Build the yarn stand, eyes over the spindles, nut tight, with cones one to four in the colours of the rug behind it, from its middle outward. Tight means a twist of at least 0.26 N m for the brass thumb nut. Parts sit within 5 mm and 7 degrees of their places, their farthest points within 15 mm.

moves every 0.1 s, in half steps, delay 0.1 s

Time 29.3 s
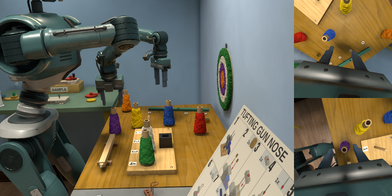C514 R460589570501595531600500497062e484510487 L514579607500600500454500589058e457514656

R502512499500500500492
R501524498
R501538498
R501548498
R502552499
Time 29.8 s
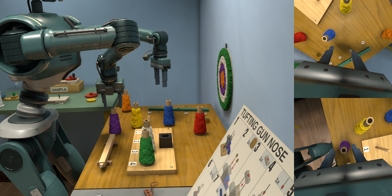C514 R461595569501595531600500497054e484515488 L514579607500600500454500589058e457514656

R502548499
R500540500
R500528500
R499516498
hold
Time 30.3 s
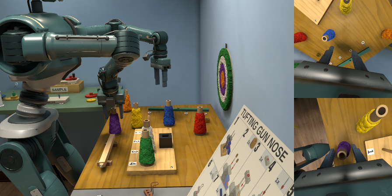C514 R461606569501595530600500497054e484521489 L514579607500600500454500589058e457514656

hold
R500498500500500500483
hold
hold
hold
